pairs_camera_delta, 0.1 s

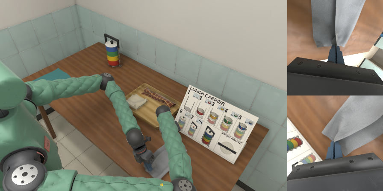R 184 276 1336, 36 86 37, -92 39 -2, 2. L 32 391 1213, 36 86 36, 65 4 -75, 2. Base. Camera 1931, -1 -74 -68

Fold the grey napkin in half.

R: position x=-3 y=+5 z=+9 rotation rx=-1.0 ry=+0.3 rz=-1.0 grip=+2 | L: position x=-5 y=+5 z=+9 rotation rx=-0.8 ry=+0.5 rz=-0.6 grip=+2 | base forward=+0 left=+0 turn_left=+0.0
